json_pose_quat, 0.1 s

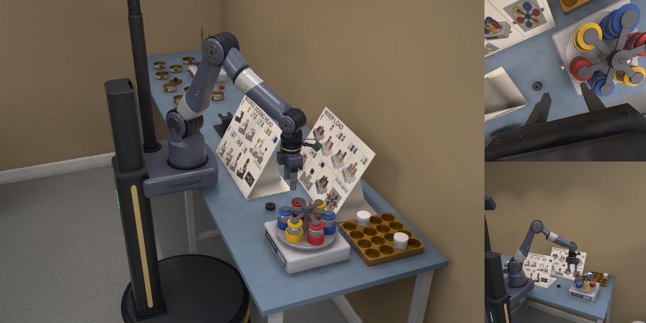R 325 -396 198, 0 1 -100, -11 -99 -1, 58. Base. Camera -281 -1746 1111, 27 83 -49, 95 -32 -2
{"arm": {"position": [0.325, -0.396, 0.198], "rotation": [0.004, -0.998, 0.056, 0.001], "gripper": 0.058}, "base": [0.000, 0.000, 0.000]}

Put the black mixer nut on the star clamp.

{"arm": {"position": [0.318, -0.344, 0.169], "rotation": [0.003, -0.990, 0.139, 0.000]}}
